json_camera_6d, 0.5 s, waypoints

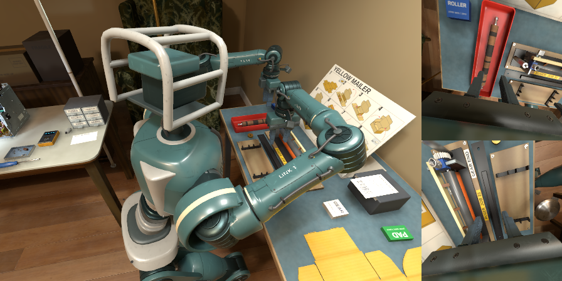R 260 -3 855, 4 75 66, -98 14 -11, 44. L 255 -178 1009, 3 75 66, 17 65 -74, 35. Base. Camera 679, -3 -75 -66
{"right": {"position": [0.260, -0.003, 0.855], "rotation": [0.179, 0.641, -0.747, -0.983, 0.144, -0.111], "gripper": 0.044}, "left": {"position": [0.255, -0.178, 1.009], "rotation": [0.984, -0.141, 0.109, 0.175, 0.646, -0.743], "gripper": 0.035}, "base": [0.000, 0.000, 0.000]}

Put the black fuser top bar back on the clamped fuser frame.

{"right": {"position": [0.261, 0.021, 0.877], "rotation": [0.180, 0.641, -0.746, -0.983, 0.145, -0.112], "gripper": 0.024}, "left": {"position": [0.255, -0.178, 1.009], "rotation": [0.984, -0.140, 0.109, 0.174, 0.646, -0.743], "gripper": 0.035}, "base": [0.000, 0.000, 0.000]}
